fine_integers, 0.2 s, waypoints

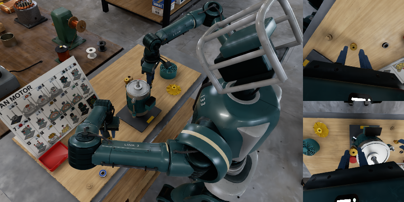R 435 -94 233, 1 1 -100, -23 97 0, 25. L 467 193 75, 1 0 -100, 83 56 1, 35. Base. Camera -4 547 979, 36 -54 -76, -81 -58 3
43521,-9392,23318,-3692,31139,78,2490,46734,19330,7466,14748,27638,60,3487,0,0,0

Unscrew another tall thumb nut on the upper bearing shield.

43512,-9387,23318,-10966,29310,-53,0,46723,19336,7465,14742,27647,65,3487,-14,8,0
